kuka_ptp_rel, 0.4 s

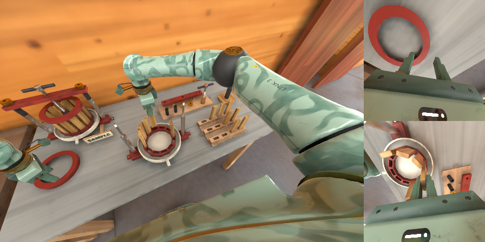R joints 96 4 -101 64 124 -96 -8, 542 -8 979, 0 0 -100, 99 10 0, 11. L joints 71 69 -88 91 103 -82 -7, 436 441 861, -1 1 -100, -81 -58 0, 50. Torso joints 360. Base. Camera 130 -24 1390, 59 -20 -78, -32 -95 0

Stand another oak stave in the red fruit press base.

R: PTP_REL {A1 -0.22, A2 -0.06, A3 -0.02, A4 -0.17, A5 -0.21, A6 0.14, A7 -0.14}
R: GRIP(0.3)
L: PTP_REL {A1 -0.02, A2 -0.02, A3 0.00, A4 -0.07, A5 0.02, A6 0.02, A7 -0.06}
